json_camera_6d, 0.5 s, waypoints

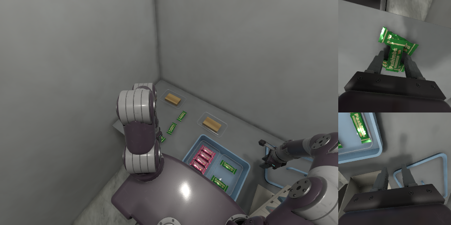R 530 282 778, 1 56 83, 62 -65 44, 38. L -95 183 966, 0 56 83, -83 -46 31, 56. Base. Camera 936, 0 -56 -83
{"right": {"position": [0.530, 0.282, 0.778], "rotation": [-0.783, -0.510, 0.355, 0.621, -0.650, 0.437], "gripper": 0.038}, "left": {"position": [-0.095, 0.183, 0.966], "rotation": [-0.560, 0.690, -0.459, -0.829, -0.463, 0.314], "gripper": 0.056}, "base": [0.000, 0.000, 0.000]}

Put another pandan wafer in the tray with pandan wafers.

{"right": {"position": [0.530, 0.282, 0.779], "rotation": [-0.783, -0.510, 0.356, 0.621, -0.650, 0.437], "gripper": 0.038}, "left": {"position": [-0.095, 0.183, 0.967], "rotation": [-0.560, 0.687, -0.463, -0.829, -0.468, 0.308], "gripper": 0.044}, "base": [0.000, 0.000, 0.000]}
